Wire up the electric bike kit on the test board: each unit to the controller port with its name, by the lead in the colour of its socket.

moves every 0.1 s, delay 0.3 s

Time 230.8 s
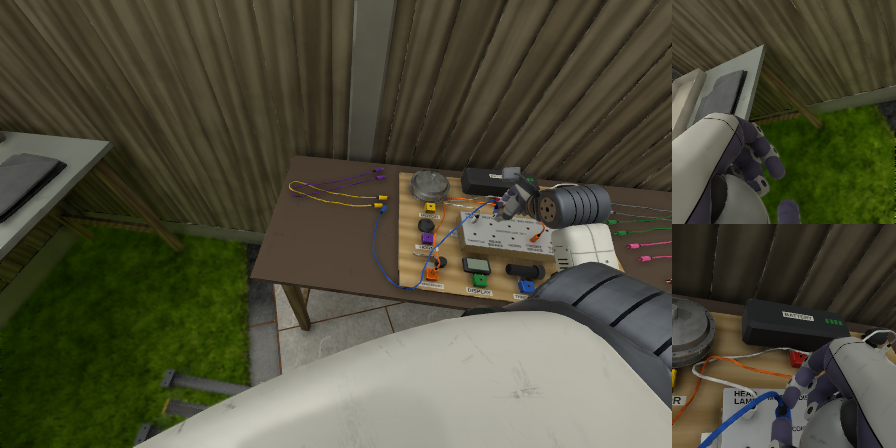C555 R604630349477595520558497582002t517535607i518558609m507545563r490543556l478542550e605616244 L361585267500600500537500407010t517471607i518435608m506457574r490460566l479460559e379585179 E478555

R507526493510502516500e479507479
R508528492509502513500e481505482
R507525493507502511500
R504517495505501507500t503517489i504483489
R502508498t502516490i503484490
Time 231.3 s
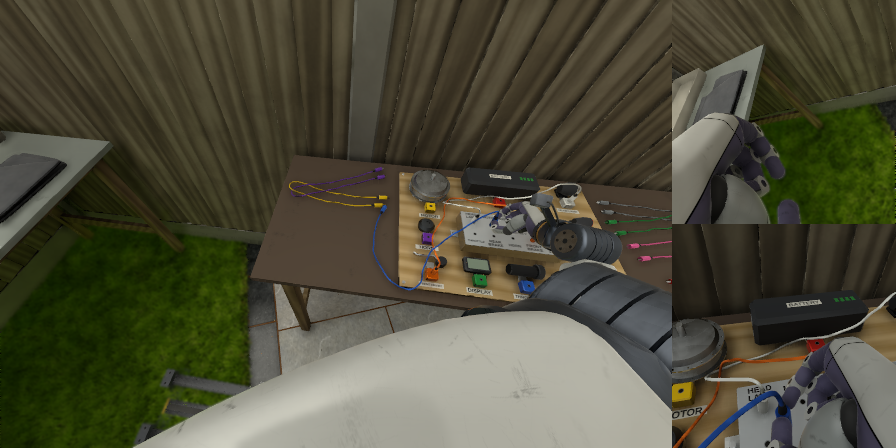C555 R605639347454580537562499579002t517535607i518558609m507545563r490543556l478542550e595620232 L361584267500600500537500407010t517471607i518435608m506457574r490460566l479460559e379585179 E478555

hold
R500500500
Rt502516491
hold
R499501501
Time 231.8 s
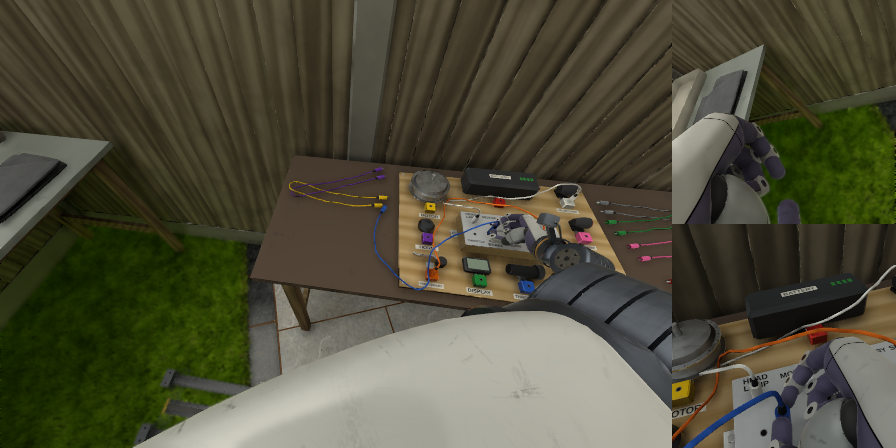C555 R607645346448574543563499578001t517535607i520558609m507545563r490543556l478542550e590621228 L361585267500600500537500407010t517471607i518435608m506457574r490460566l479460559e379585179 E478555

R492504505499500501500
R486507510
R485509511499500501500
R490510508499500501500
R495510504
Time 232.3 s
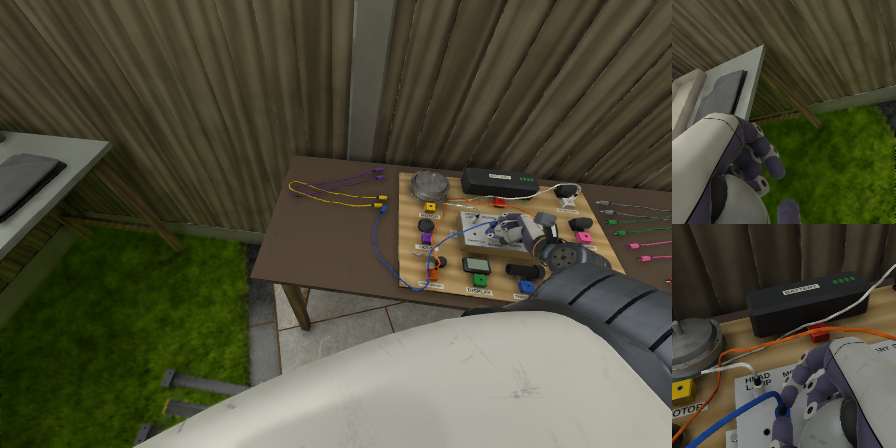C555 R605646347447574542563501578001t517535607i520558609m507545563r490543556l478542550e590621229 L361585267500600500537500407010t517471607i518435608m506457574r490460566l479460559e379585179 E478555

R499508501
R500507500
R500506500
R499505500t504517490i502483489
Rt504520488i503480487
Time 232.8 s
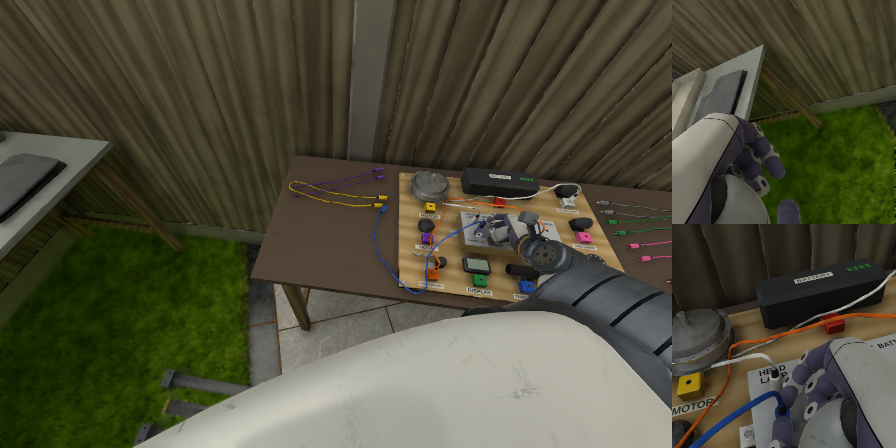C555 R602650350446574541563502578001t517535607i520558609m507545563r490543556l478542550e588624232 L361585267500600500537500407010t517471607i518435608m506457574r490460566l479460559e379585179 E478555

Rt505523485i504478484
Rt504525482i505476481
Rt504528480i506474479
Rt504530477i507472476
R499503498
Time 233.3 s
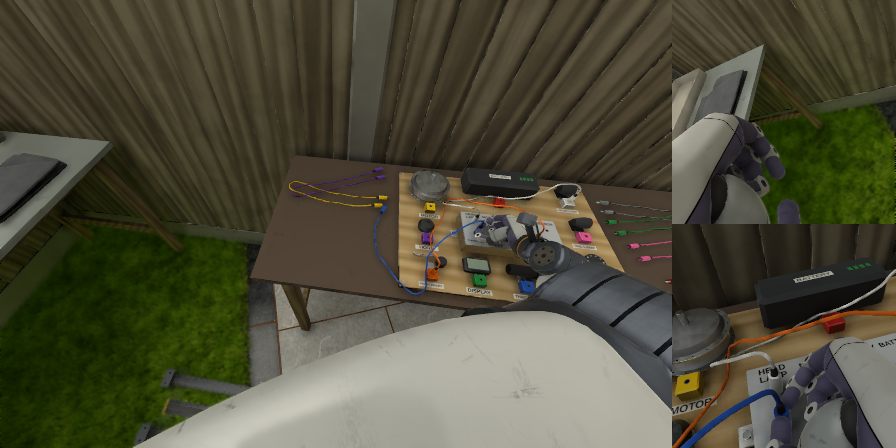C555 R602651350447574542563501578002t518535607i518558609m507545563r490543556l478542550e587624232 L361585267500600500537500407010t517471607i518435608m506457574r490460566l479460559e379585179 E478555

R500503498500500500500
R500504498500501500500i507471475
R500505498500503499500e498499495
R499505498500505499500e497499494
R499506498500508500500e495499492
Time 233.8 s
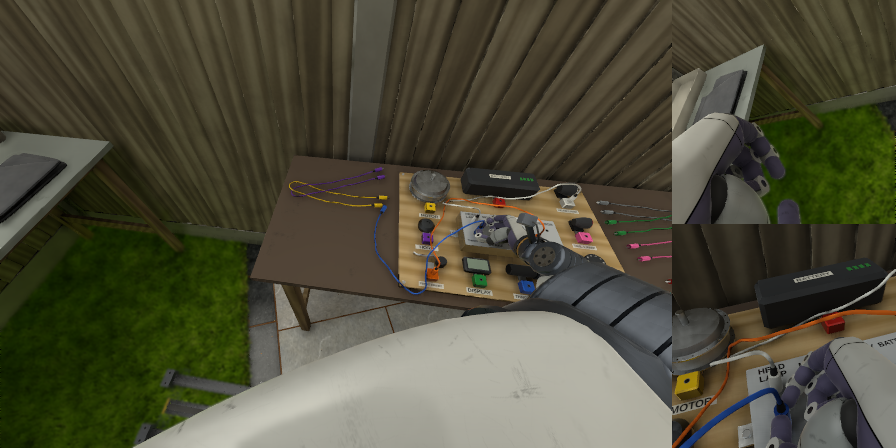C555 R602651350447574542563501578001t518536607i518559609m507545563r490543556l478542550e587624232 L361585267500600500537500407010t517471607i518435608m506457574r490460566l479460559e379585179 E478555

R499507498500511500500e491502493
R499507498499512500500e487504494
R498506498499513500500e484505496
R498506499499513501500e483506498
R498506499499510501500e485505499
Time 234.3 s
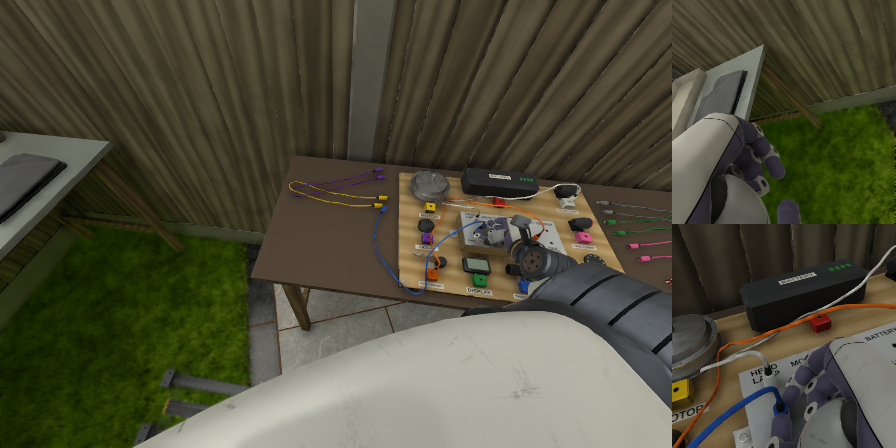C555 R602651350453574549572499570000t518537607i518559609m507545563r490543556l478542550e586623230 L361585267500600500537500407010t517471607i518435608m506457574r490460566l479460559e379585179 E478555

Re491503500
R499505499499502500500
Rt504527478
hold
R500505500499499501500
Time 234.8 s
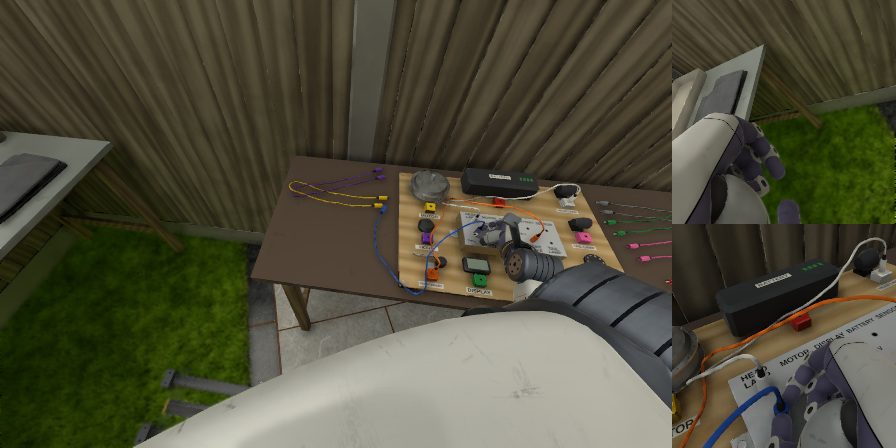C555 R602652350461573556581499558000t518537607i518560609m507545563r490543556l478542550e580626229 L361585267500600500537500407010t517471607i518435608m506457574r490460566l479460559e379585179 E478555

R500505500499492500500e529486494
R500505500499485500500e551474493
R501505501499480500500e563464495
R501505501500481501500e555465501
R500506500500492500500e524484500
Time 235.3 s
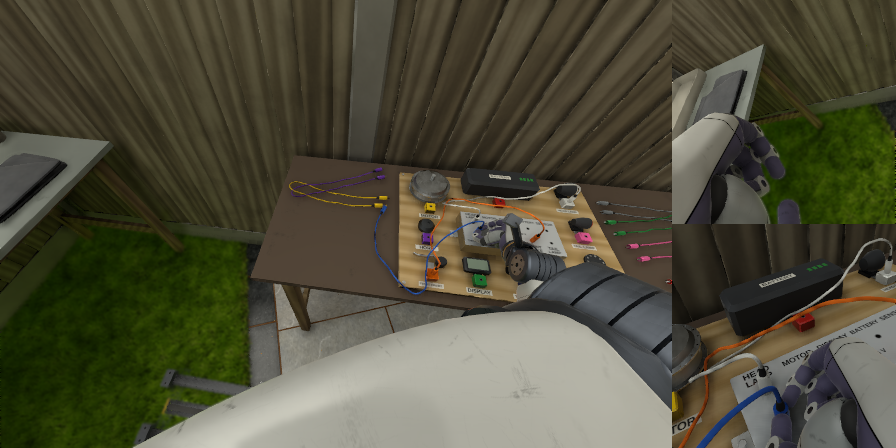C555 R602652350458574553578499563000t518537607i518559609m507545563r490543556l478542550e583624228 L361585267500600500537500407010t517471607i518435608m506457574r490460566l479460559e380585179 E478555

R499507499500504500500e489507498
R498508498499511500500
R498509499499514500500
R498509499499515500500e460523501
R498509499498514501500e468517501
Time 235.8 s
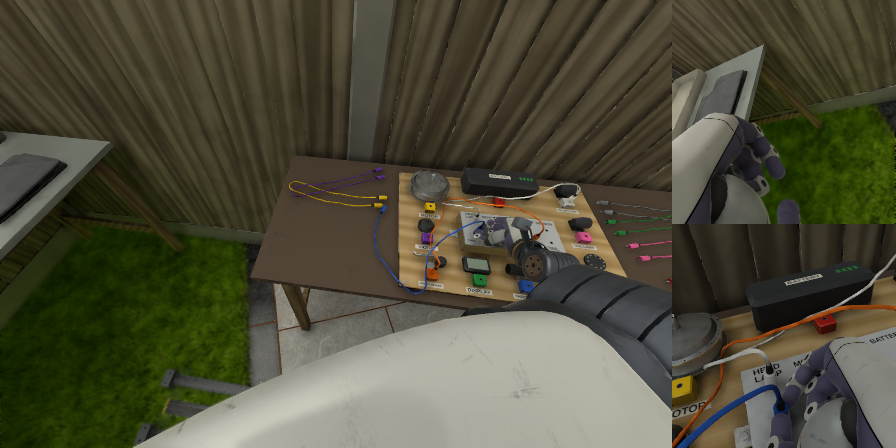C555 R602652350452573548569498573000t519537607i518559609m507545563r490543556l478542550e600614227 L361585267500600500537500407010t517471607i518435608m506457574r490460566l479460559e379585180 E478555

R499509499498509501500e481509501
R499508500t502526479i507470475e490504500
Re497501500
hold
hold
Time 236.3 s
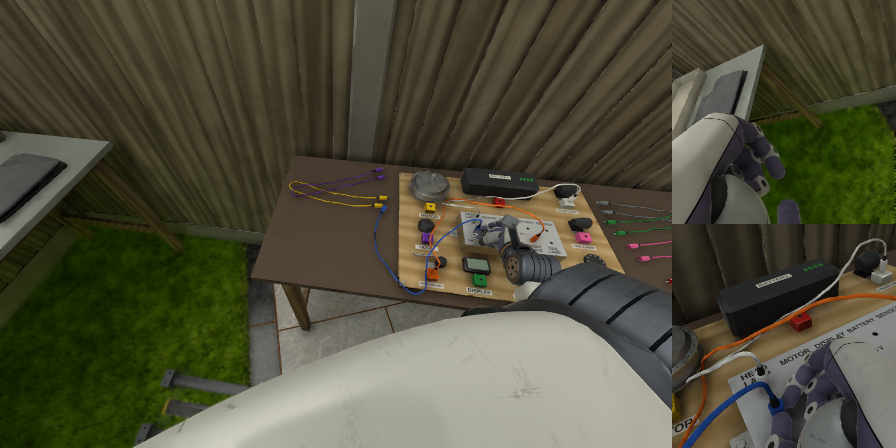C555 R602652350462573556581498558000t519538606i518560609m507545563r490543556l478542550e584623227 L361585267500600500537500407010t517471607i518435608m506457574r490460566l479460559e380585179 E478555

R500504500t501514491i504482489e503499499
R500502501t500501500i500499500e507497499
R499502503499500500500t500498500i500502500e509496500
R499502504t500496500i500505500e508497502
R499501505t500495500e505499503
R499500504t500497500
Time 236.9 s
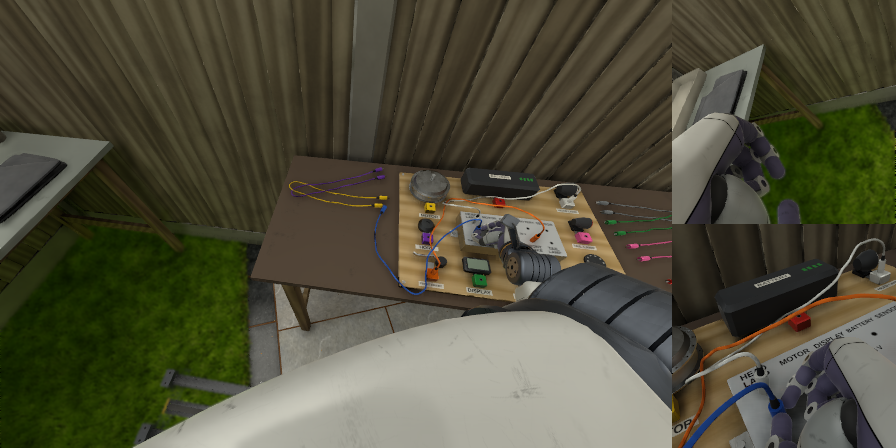C555 R602652350462574556582498558000t519537606i518559609m507545563r490543556l478542550e585623227 L361585267500600500537500407010t517471607i518435608m506457574r490460566l479460559e379585179 E478555

hold
R500500501
hold
hold
Rt499505500i500494499m499498512r500497510l501497509
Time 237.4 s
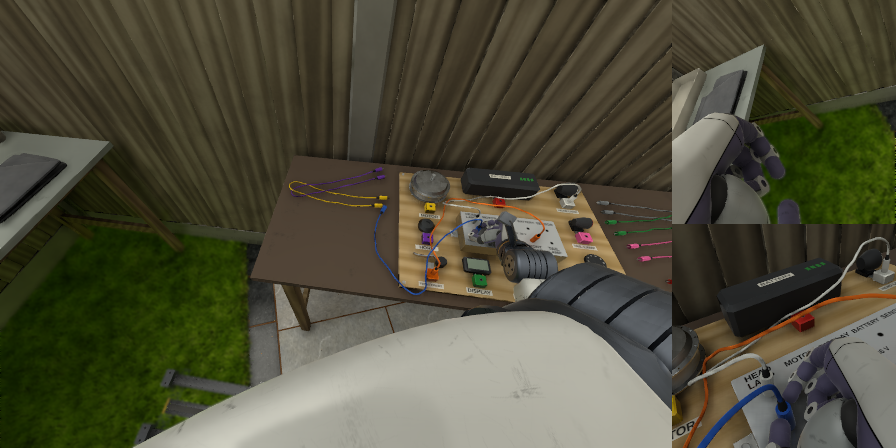C555 R601653351462574556582498558007t518532606i518564609m507545563r490543556l478542550e587622228 L361585267500600500537500407010t517471607i518435608m506457574r490460566l479460559e379585179 E478555

Rt499500500
Ri500494499
Ri500499500
Rt501511494i502490494m500501499r500500499l500501499
Rt503522487i504481487m500500497r500500497l500500498
Rt504528481i506476481l501500497
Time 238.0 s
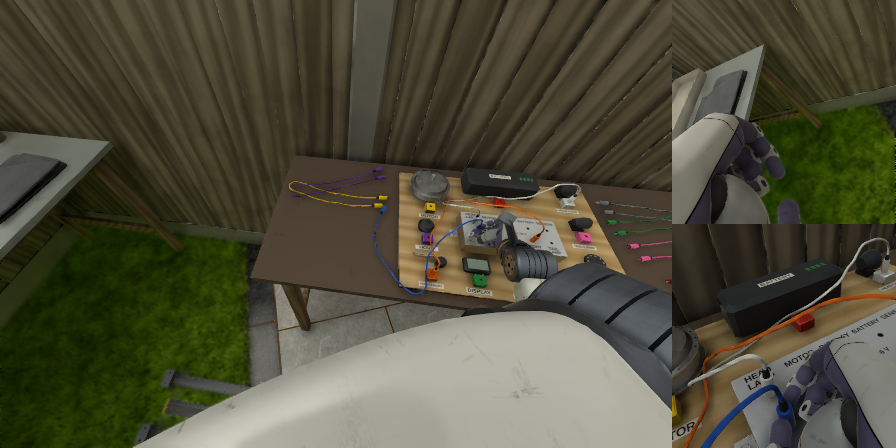C555 R601653351462574556582498558003t518532606i518559608m506543574r490540565l479539559e587622228 L361585267500600500537500407010t517471607i518435608m506457574r490460566l479460559e379585179 E478555

Rm500500497r500500497l501501497
Rt504528480i506474480m500500497r500500497l501501497
Rt504528479i506474479m500500497r500500497
Rm500500497r500500497l500500498
hold
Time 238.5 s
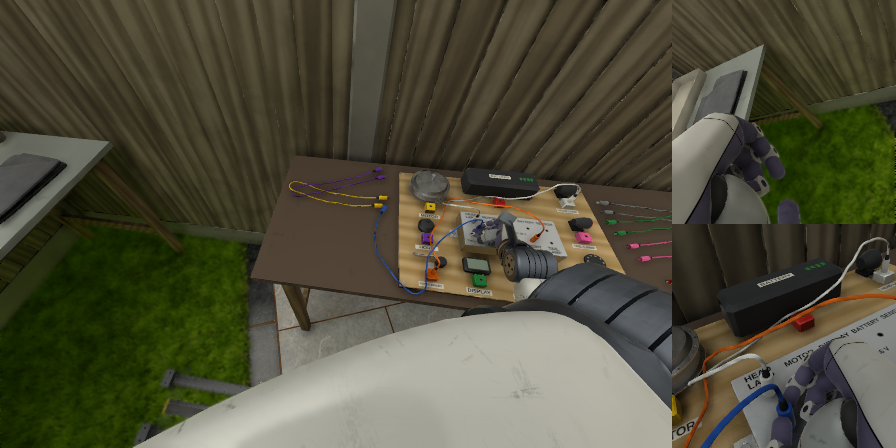C555 R601653351462574556582498558001t518535606i519558608m506543570r490540562l479540556e587622228 L361585267500600500537500407010t517471607i518435608m506457574r490460566l479460559e379585179 E478555

Rm500500497r500501497l500500498
hold
Ri506473478m501500497l500501499
hold
Rm500501498r500501499l500501499
R501500500500499500500
R502500499501492499500
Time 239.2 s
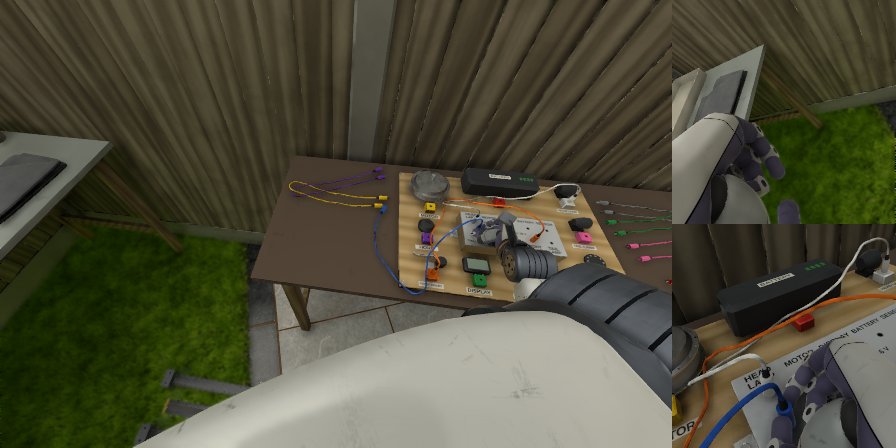C555 R601653351462574556582498558000t518536606i519558608m507543564r490541557l479540552e587622228 L361585267500600500537500407010t517471607i518435608m506457574r490460566l479460559e379585179 E478555

R502500499502485498500m500501500r499502499l500501500
R502500499502480499500
R502501500501481499500
R501503499501492499500
R500505499501504498500
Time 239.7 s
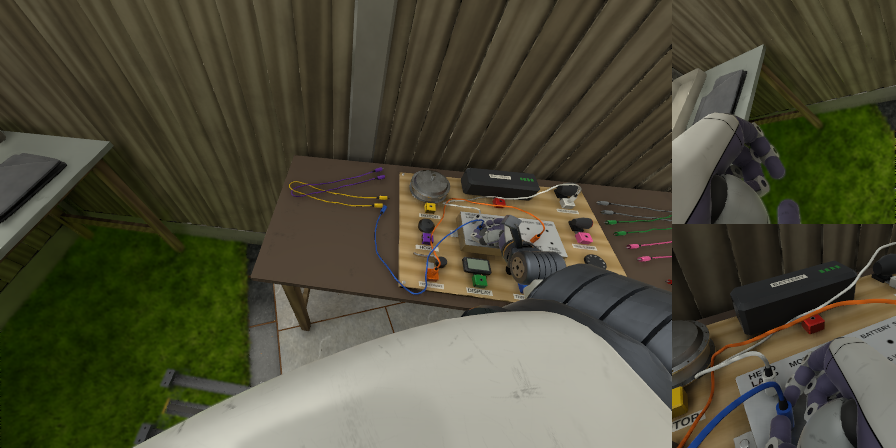C555 R602652351456574552574496568001t519536607i519558608m506545563r490543556l478542551e595617226 L361585267500600500537500407010t517471607i518435608m506457574r490460566l479460559e379585179 E478555

R499507498501512499500
R499508498500514499500
R499509498499514500500
R499509498499514500500
R499508498499510501500
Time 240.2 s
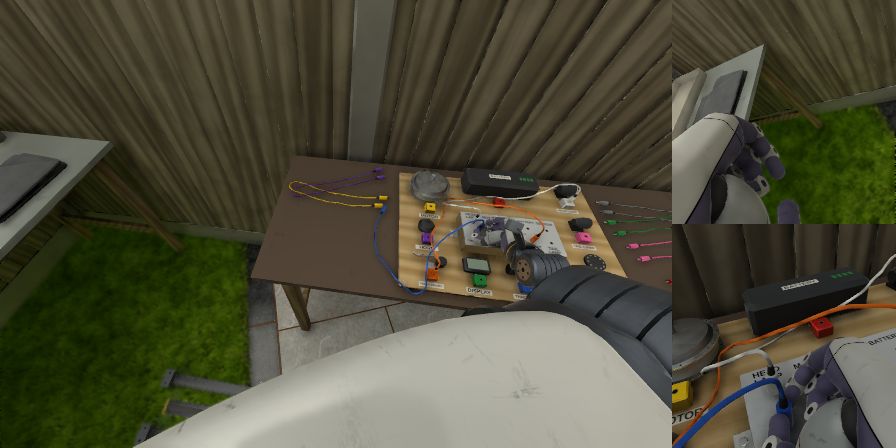C555 R602653351457573553572493569001t521536606i519558608m506545563r490543556l478542551e601613226 L361585267500600500537500407010t517471607i518435608m506457574r490460566l479460559e380585179 E478555

hold
hold
hold
hold
hold
